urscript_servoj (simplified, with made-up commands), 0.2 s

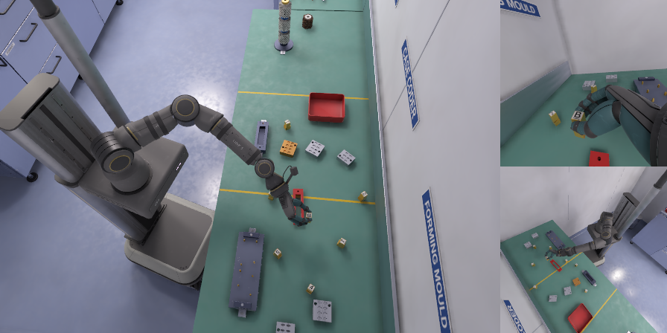R joints -62 83 -66 81 16 14 137, 678 106 111, 80 19 -57, 21 -98 -3, 13, tips 13 26 105, 20 51 105, 5 52 105. Torso joints 585. Base. Camera 710 -295 1142, -24 42 -87, 92 40 -6
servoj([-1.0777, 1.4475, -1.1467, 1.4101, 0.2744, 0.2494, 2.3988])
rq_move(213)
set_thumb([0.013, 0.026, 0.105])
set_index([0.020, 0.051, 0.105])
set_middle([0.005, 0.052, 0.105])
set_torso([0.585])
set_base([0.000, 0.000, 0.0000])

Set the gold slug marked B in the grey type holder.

servoj([-1.1444, 1.2747, -1.0465, 1.5968, 0.2037, -0.0047, 2.2521])
rq_move(254)
set_thumb([0.015, 0.041, 0.100])
set_index([0.019, 0.044, 0.103])
set_middle([0.005, 0.045, 0.103])
